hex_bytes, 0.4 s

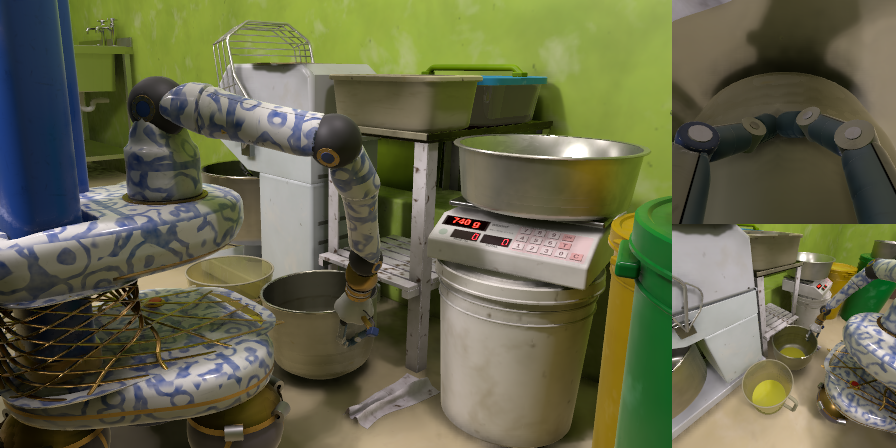R 29 632 1256, -15 93 33, -99 -17 3, 3, tips 0 -13 144, 9 -3 142, -7 1 146. Camera 769, 0 26 96, 100 -1 0

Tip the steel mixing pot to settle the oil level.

8CA9027517B67AE7D7EBB81A81C7E57CA70D787801876864
